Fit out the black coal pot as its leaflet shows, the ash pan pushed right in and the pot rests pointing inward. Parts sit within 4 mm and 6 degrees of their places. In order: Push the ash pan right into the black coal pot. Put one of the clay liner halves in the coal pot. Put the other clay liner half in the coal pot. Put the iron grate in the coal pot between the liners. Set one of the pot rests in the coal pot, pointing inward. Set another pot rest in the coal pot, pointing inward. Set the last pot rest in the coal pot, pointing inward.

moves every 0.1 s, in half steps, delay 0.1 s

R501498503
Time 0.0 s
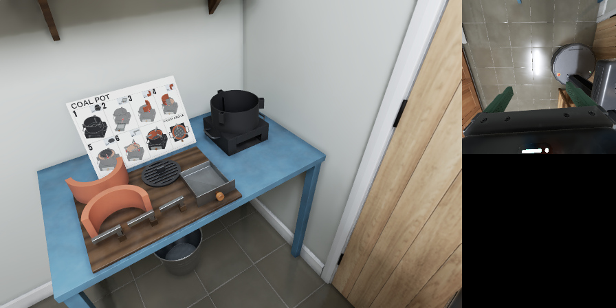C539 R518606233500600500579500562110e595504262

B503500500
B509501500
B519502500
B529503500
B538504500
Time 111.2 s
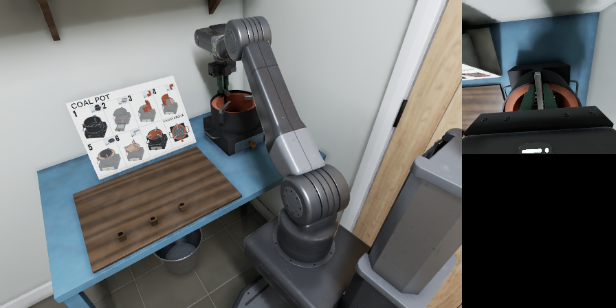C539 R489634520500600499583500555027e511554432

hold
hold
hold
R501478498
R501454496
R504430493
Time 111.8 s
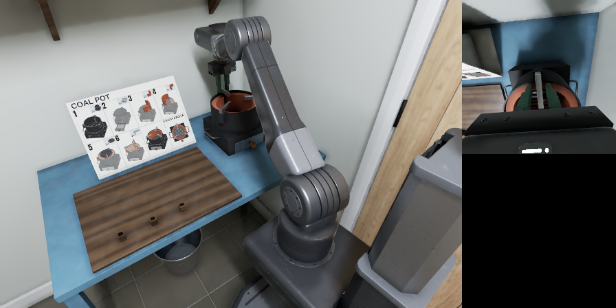C539 R489629520500600499583500555027e512553431

R509420486500500500515
R523424465
R540436439500500500533
R552452420
R557466411500500500540
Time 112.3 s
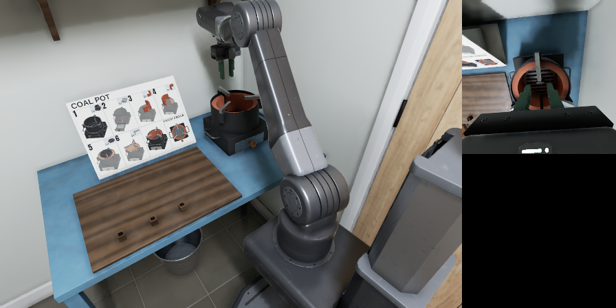C539 R497612508500600500583500555054e518538419

R560476410501500498523
R560476410501500498522
R558474409
R557474411500500500511
R552478422
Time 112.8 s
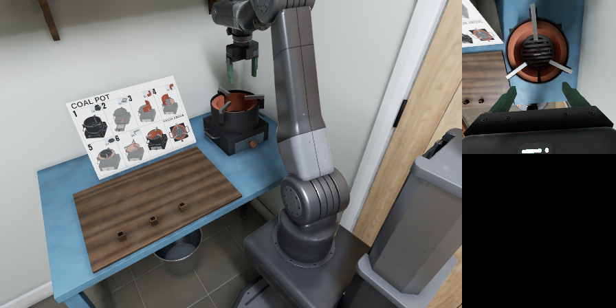C539 R512605484500600501583499555106e530522396

R541484437498500499504
R528488458
R517492474
R509496486500500500500
hold
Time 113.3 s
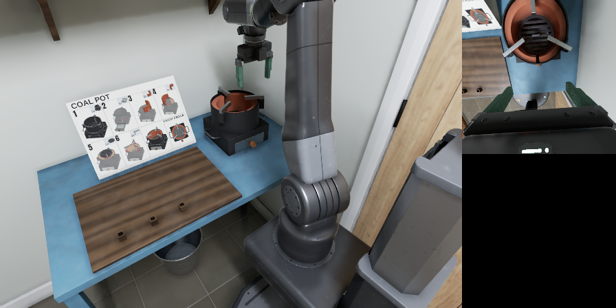C539 R519603474500600500583500555110e535518386

hold
hold
hold
hold
hold
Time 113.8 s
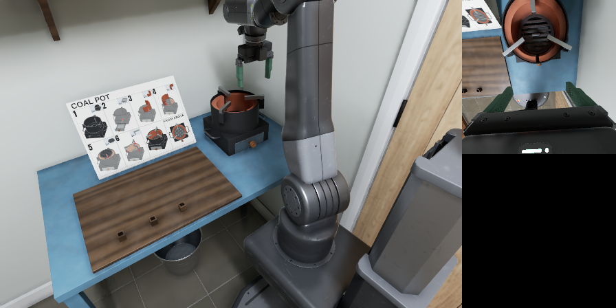C539 R519603474500600500583500555110e535518386

hold
hold
hold
hold
hold
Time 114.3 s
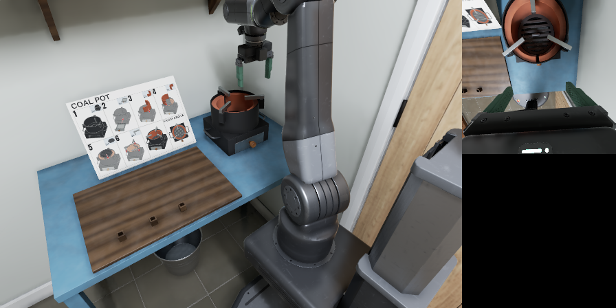C539 R519603474500600500583500555110e535518386

done
